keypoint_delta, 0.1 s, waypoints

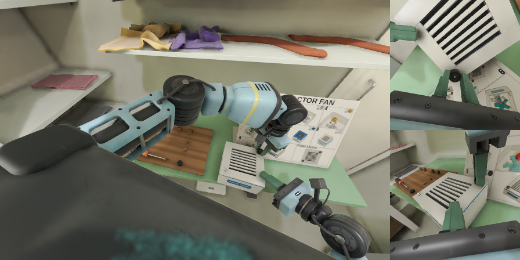R 249 457 193, -45 36 81, 87 0 49, 0. L 272 452 298, 0 100 0, -37 0 93, 23. Base. Camera 1419, 0 74 67, 100 0 0

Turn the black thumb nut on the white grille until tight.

R501504501498500498498500498 L500500500494499512505500488 B500500500
